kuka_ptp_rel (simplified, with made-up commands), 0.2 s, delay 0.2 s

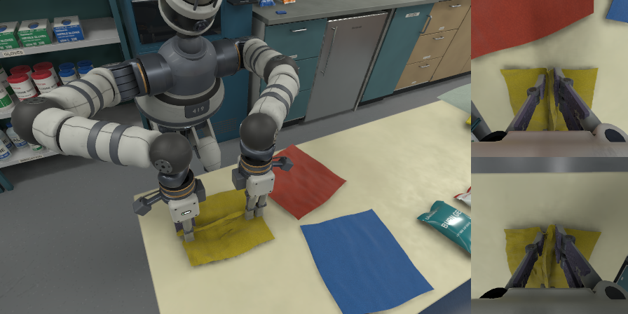R joints 133 42 77 89 -77 -89 -36, 482 -218 819, 0 0 -100, -99 13 0, 18. L joints 128 -11 80 43 -73 -91 -48, 506 -60 819, 0 0 -100, 98 -19 0, 14. Torso joints 358. Camera 810 -302 1343, -62 39 -68, 52 85 1

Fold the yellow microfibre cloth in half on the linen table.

R: PTP_REL {A1 -0.05, A2 -0.10, A3 -0.03, A4 0.06, A5 -0.05, A6 0.14, A7 -0.18}
R: GRIP(6.3)
L: PTP_REL {A1 -0.08, A2 -0.04, A3 -0.07, A4 -0.06, A5 -0.01, A6 0.08, A7 0.07}
L: GRIP(6.1)
